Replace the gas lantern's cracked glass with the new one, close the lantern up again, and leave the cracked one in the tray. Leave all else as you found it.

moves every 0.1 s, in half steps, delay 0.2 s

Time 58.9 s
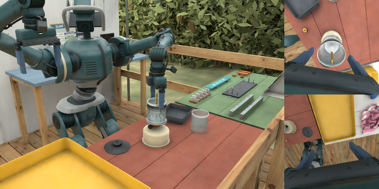C521 R415554446500600500433501425110e355528480 L514612506500600500526500403110e530548579

hold
hold
L500500500500500500496
hold
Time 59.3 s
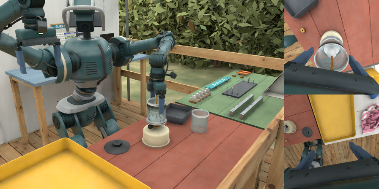C521 R415554446500600500433500425110e355528480 L514615506500600500526500403110e530549579

L500500500500500500496
hold
L500500500500500500496
hold
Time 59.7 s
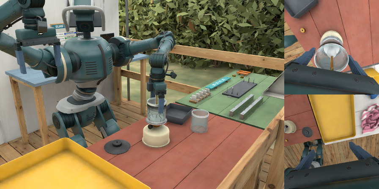C521 R415554446500600500433500425110e355528480 L514615506500600500526500403102e530549579

L500500500500500500496
hold
L500500500500500500496
hold
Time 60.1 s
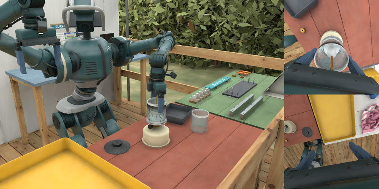C521 R415554446500600500433500425110e355528480 L514615506500600500526500403094e530549579

L500500500500500500496
hold
L500500500500500500496
hold
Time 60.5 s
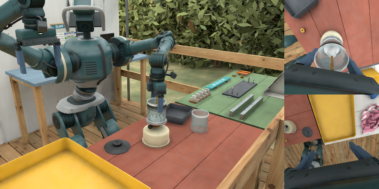C521 R415554446500600500433500425110e355528480 L514615506500600500526500403086e530549579

L500496500
L500476500
L500448500
L500418500e488462505
L500400500e483452505
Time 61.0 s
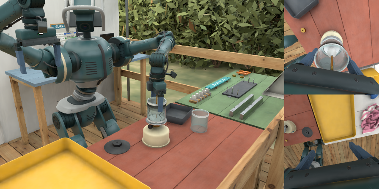C521 R415554446500600500433500425110e355528480 L514613506500600500526500403086e530549579

L500394500e480454504
L498394501e477456501
L501406507
L507422518
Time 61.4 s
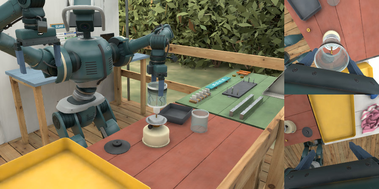C521 R415554446500600500433500425110e355528480 L515590506500600500526500403086e525537580

L521454540
L533482562
L539510578
L541530586e541510586
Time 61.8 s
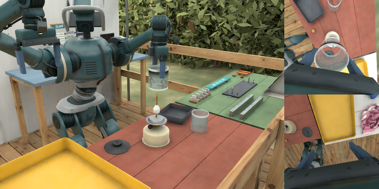C521 R415554446500600500433501425110e355528480 L516576510500600500526500403086e525533584

L541544586e538518589
L540550585e532526586
L539556581e527530583
L539558578
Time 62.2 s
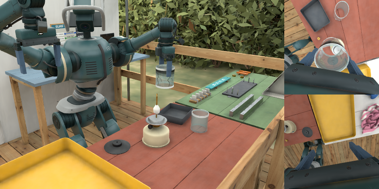C521 R415554446500600501433501425110e355528480 L527583531500600499526499403086e536537608

L537562576
L536566575
L535568573
L534570569
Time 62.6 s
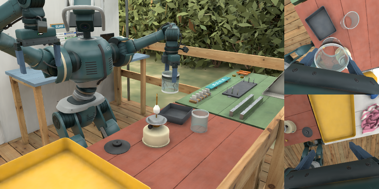C521 R415554446500600500433501425110e355528480 L535597548500600500526500403086e540546625

L533576565
L529580560e495536555
L524578548e494530542
L516572534e497528527
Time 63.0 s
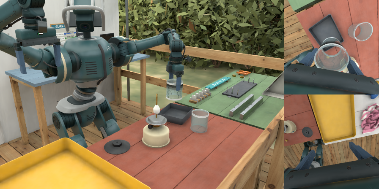C521 R415554446500600500433501425110e355528480 L542611561500600500526500403086e541554637

L509558519
L502538506
L501520502
L500506500
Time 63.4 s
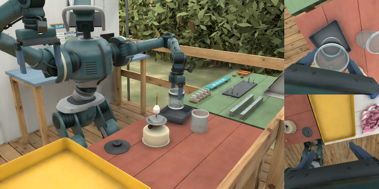C521 R415554446500600500433501425110e355528480 L546628569500600500526500403086e540561643

hold
hold
hold
L500518500
L500538500
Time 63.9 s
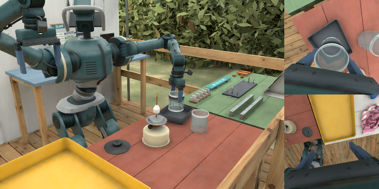C521 R415554446500600500433500425110e355528480 L546630569500600500526500403086e540561643

L500546500
L500542500
L498532501
L500522500
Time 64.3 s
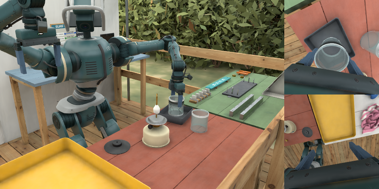C521 R415554446500600500433500425110e355528480 L546638569500600500526500403086e541563642

L499512498
hold
hold
hold
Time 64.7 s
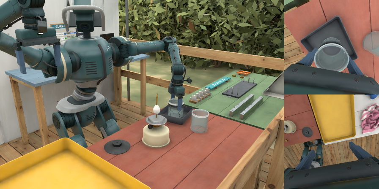C521 R415554446500600500433500425110e355528480 L546642569500600500526500403086e541565641

L501502502500500500524
L501498502
L500484500
L499462498e497482505
L502434496e495472507
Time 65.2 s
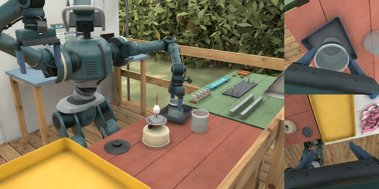C521 R415554446500600500433501425110e355528480 L546641569500600500526500403099e541565641

L506418492e496470501
L519420476
L531434457
L544456438
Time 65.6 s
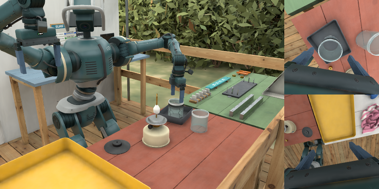C521 R415554447500600500433500425110e355528480 L548624567500600500526500403110e541559641

L553476427
L558494423
L558508423e506498413
L556520424
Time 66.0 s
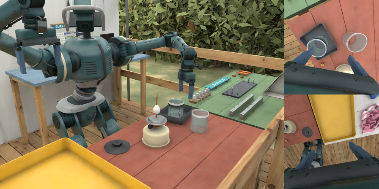C521 R415554446500600500433500425110e355528480 L557618553499600500526500403110e543556629

L552528428
L544538443
L531542460
L518538479
